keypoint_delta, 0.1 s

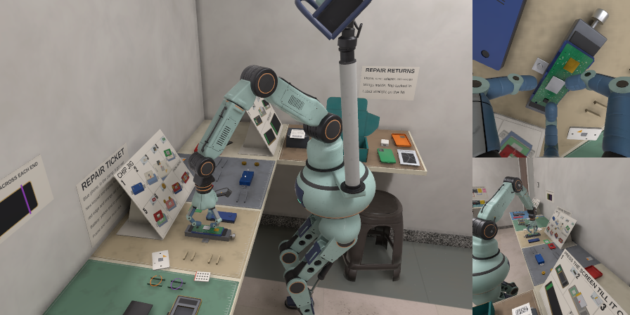R -136 851 1140, 1 100 1, -23 1 -97, 42, tips 0 -29 133, 25 14 132, -25 14 132. Base. Camera 897, -1 45 89, 100 3 0

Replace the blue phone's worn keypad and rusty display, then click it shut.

R500506500499499495501499506t500501502i495497498m505497498
